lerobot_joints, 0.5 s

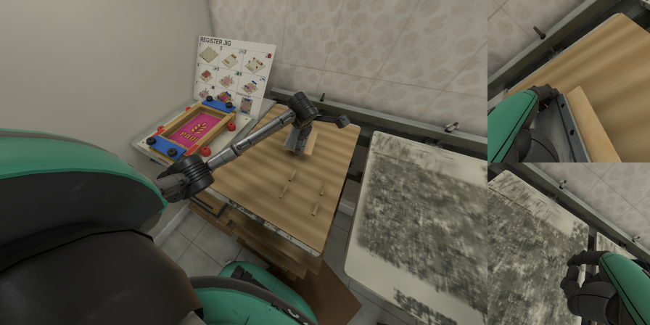R joints 7 46 20 133 44 -98 26, 411 -339 968, 0 0 -100, 98 -17 0, 0, tips 33 78 95, 29 110 121, 5 40 64, -10 38 58, -22 38 55. L joints 46 21 -36 92 14 -84 41, 592 146 845, 0 -1 -100, -99 -12 0, 96, tips 16 25 116, 21 -119 115, 4 -118 118, -13 -119 114, -28 -113 96. Torso joints 228. Base. Head 33 44. Camera 111 67 1277, 51 38 -77, 54 -84 -5
{"right_j1.pos": 7.3, "right_j2.pos": 45.9, "right_j3.pos": 20.3, "right_j4.pos": 132.9, "right_j5.pos": 44.0, "right_j6.pos": -98.4, "right_j7.pos": 26.3, "right_grip.pos": 0, "right_thumb_x.pos": 32.8, "right_thumb_y.pos": 77.9, "right_thumb_z.pos": 94.7, "right_index_x.pos": 28.6, "right_index_y.pos": 109.8, "right_index_z.pos": 121.5, "right_middle_x.pos": 5.3, "right_middle_y.pos": 40.3, "right_middle_z.pos": 63.7, "right_ring_x.pos": -9.8, "right_ring_y.pos": 37.5, "right_ring_z.pos": 58.4, "right_little_x.pos": -22.1, "right_little_y.pos": 37.9, "right_little_z.pos": 54.6, "left_j1.pos": 45.7, "left_j2.pos": 20.8, "left_j3.pos": -36.3, "left_j4.pos": 92.3, "left_j5.pos": 13.9, "left_j6.pos": -83.9, "left_j7.pos": 40.8, "left_grip.pos": 100, "left_thumb_x.pos": 15.7, "left_thumb_y.pos": 25.5, "left_thumb_z.pos": 115.7, "left_index_x.pos": 21.1, "left_index_y.pos": -119.3, "left_index_z.pos": 115.0, "left_middle_x.pos": 3.6, "left_middle_y.pos": -118.3, "left_middle_z.pos": 117.5, "left_ring_x.pos": -12.6, "left_ring_y.pos": -118.5, "left_ring_z.pos": 113.9, "left_little_x.pos": -28.2, "left_little_y.pos": -112.5, "left_little_z.pos": 96.2, "t1.pos": 228.1, "forward.pos": 0.0, "left.pos": 0.0, "turn_left.pos": 0.0, "pan.pos": 32.9, "tilt.pos": 44.0}

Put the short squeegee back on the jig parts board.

{"right_j1.pos": 7.2, "right_j2.pos": 45.8, "right_j3.pos": 20.3, "right_j4.pos": 132.9, "right_j5.pos": 44.0, "right_j6.pos": -98.4, "right_j7.pos": 26.3, "right_grip.pos": 0, "right_thumb_x.pos": 32.8, "right_thumb_y.pos": 77.8, "right_thumb_z.pos": 94.8, "right_index_x.pos": 28.3, "right_index_y.pos": 109.5, "right_index_z.pos": 121.8, "right_middle_x.pos": 5.5, "right_middle_y.pos": 40.2, "right_middle_z.pos": 64.1, "right_ring_x.pos": -9.9, "right_ring_y.pos": 37.0, "right_ring_z.pos": 58.8, "right_little_x.pos": -21.7, "right_little_y.pos": 37.7, "right_little_z.pos": 54.1, "left_j1.pos": 46.5, "left_j2.pos": 25.2, "left_j3.pos": -36.8, "left_j4.pos": 92.5, "left_j5.pos": 37.7, "left_j6.pos": -73.6, "left_j7.pos": 8.1, "left_grip.pos": 100, "left_thumb_x.pos": 13.6, "left_thumb_y.pos": 12.8, "left_thumb_z.pos": 120.7, "left_index_x.pos": 20.5, "left_index_y.pos": -107.2, "left_index_z.pos": 120.1, "left_middle_x.pos": 4.4, "left_middle_y.pos": -108.5, "left_middle_z.pos": 120.3, "left_ring_x.pos": -11.5, "left_ring_y.pos": -112.5, "left_ring_z.pos": 116.9, "left_little_x.pos": -28.2, "left_little_y.pos": -112.9, "left_little_z.pos": 96.2, "t1.pos": 228.1, "forward.pos": -0.2, "left.pos": -0.1, "turn_left.pos": 0.0, "pan.pos": 32.9, "tilt.pos": 44.0}
